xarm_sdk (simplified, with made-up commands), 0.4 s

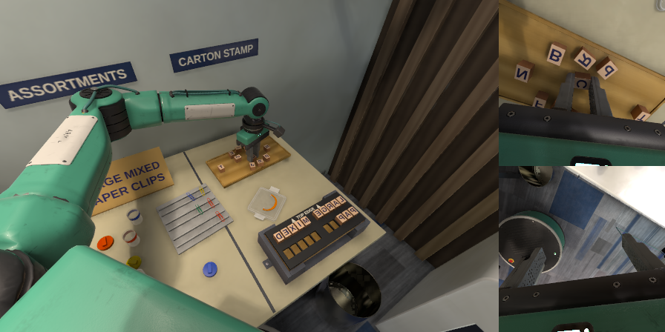R 346 -531 307, 0 0 -100, 0 -100 0, 110. L 661 227 32, 0 0 -100, -93 36 0, 21. Base. Head 22 45. Camera 129 29 559, 65 26 -71, 37 -93 0
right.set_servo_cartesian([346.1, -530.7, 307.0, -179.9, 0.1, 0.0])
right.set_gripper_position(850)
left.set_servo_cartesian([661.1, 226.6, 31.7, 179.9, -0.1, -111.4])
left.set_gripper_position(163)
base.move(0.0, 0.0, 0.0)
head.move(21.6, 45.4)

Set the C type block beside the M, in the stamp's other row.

right.set_servo_cartesian([346.0, -530.6, 307.1, -179.9, 0.1, 0.0])
left.set_servo_cartesian([638.2, 201.8, 84.3, 179.9, -0.1, -104.8])
left.set_gripper_position(1)
base.move(0.2, 0.1, 0.0)
head.move(21.5, 45.4)
